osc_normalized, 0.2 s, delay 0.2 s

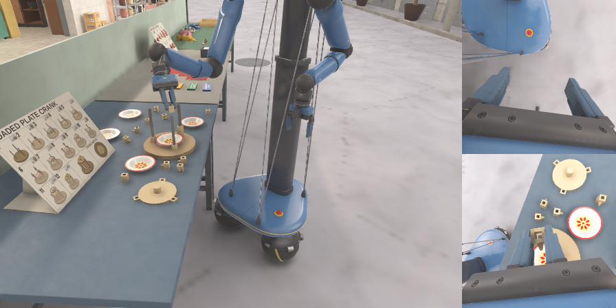R 575 -109 221, 21 53 -82, 93 -36 0, 22. L 115 216 62, 0 0 -100, 0 100 0, 94. Base. Camera 1274 859 681, -64 -58 -50, -68 73 1

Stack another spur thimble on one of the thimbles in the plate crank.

[0.002, -0.001, -0.085, 0.000, 0.000, 0.000, 0.67, 0.000, 0.000, 0.000, 0.000, 0.000, 0.000, -1.00, 0.000, 0.000, 0.000]
